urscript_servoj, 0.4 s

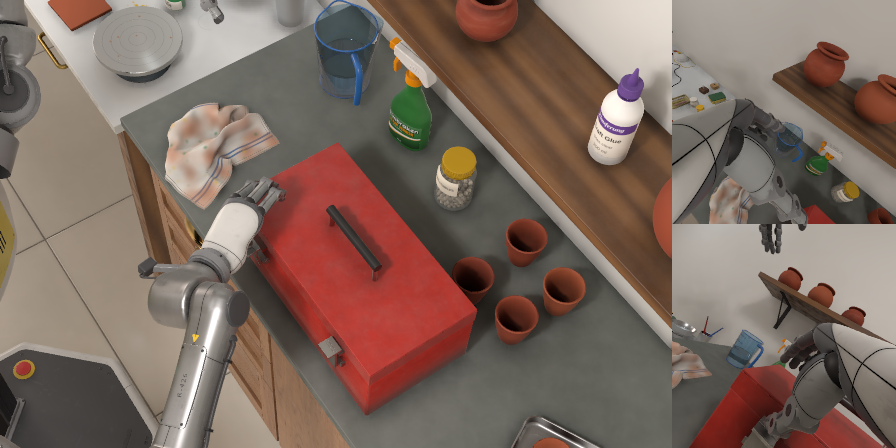R joints 63 28 -56 111 -135 33 -153, 481 210 174, 19 62 -76, 25 72 65, 74, tips 11 7 134, 25 97 135, 6 98 135, -11 98 131. L joints 58 125 -15 127 -87 97 -32, 399 428 441, 74 -8 -67, 10 -97 23, 104, tips 9 10 133, 25 -112 135, 7 -113 135, -11 -113 131. Torso joints 703. Camera 766 -678 1621, -9 53 -85, 98 19 1
servoj([1.0941, 0.4928, -0.9696, 1.9411, -2.3497, 0.5770, -2.6623]) # right
rq_move(72) # right
set_thumb([0.011, 0.007, 0.134]) # right
set_index([0.025, 0.097, 0.135]) # right
set_middle([0.006, 0.098, 0.135]) # right
set_ring([-0.011, 0.098, 0.131]) # right
servoj([1.0118, 2.1731, -0.2700, 2.2221, -1.5103, 1.6906, -0.5606]) # left
rq_move(0) # left
set_thumb([0.009, 0.010, 0.133]) # left
set_index([0.025, -0.112, 0.135]) # left
set_middle([0.007, -0.113, 0.135]) # left
set_ring([-0.011, -0.113, 0.131]) # left
set_torso([0.703])

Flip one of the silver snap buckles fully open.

servoj([0.9567, 0.5186, -0.9513, 2.0109, -2.4561, 0.4929, -2.6659]) # right
rq_move(60) # right
set_thumb([0.010, 0.002, 0.134]) # right
set_index([0.025, 0.098, 0.135]) # right
servoj([1.0084, 2.1695, -0.2735, 2.2170, -1.5154, 1.6883, -0.5639]) # left
